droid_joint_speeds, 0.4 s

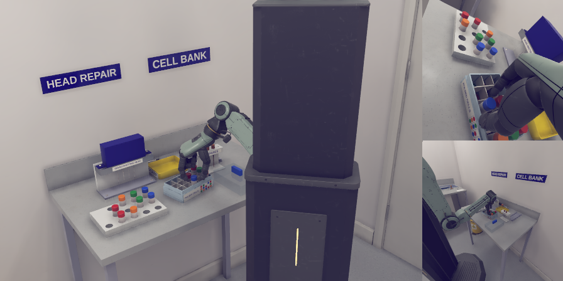R joints -47 1 111 33 -91 -55, 275 390 69, -1 2 -100, -32 95 2, 25, tips 19 26 149, 19 86 150, 9 54 81, -14 50 73. Torso joints 697. Base. Camera -1081 -27 821, 89 23 -40, 23 -97 -4

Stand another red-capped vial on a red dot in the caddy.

[0.00, 0.01, 0.03, 0.00, -0.03, 0.02, 0.76, 0.000, 0.000, 0.000, 0.000, 0.000, 0.000, -0.001, -0.004, 0.015, 0.000, -0.003, 0.009, 0.000, 0.000, 0.000, 0.000]
